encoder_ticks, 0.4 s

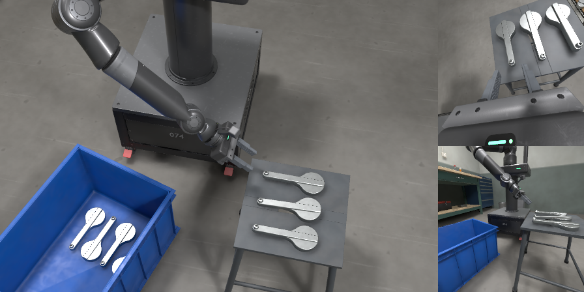R joints 26 100 44 100 20 3 45, 486 300 479, 1 76 -64, 100 -1 1, 47. Camera 1354 393 1787, -56 -12 -82, -21 98 0
2346,3183,2551,3183,2280,2077,2556,47

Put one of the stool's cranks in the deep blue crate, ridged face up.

2313,3216,2554,3138,2278,2080,2553,43
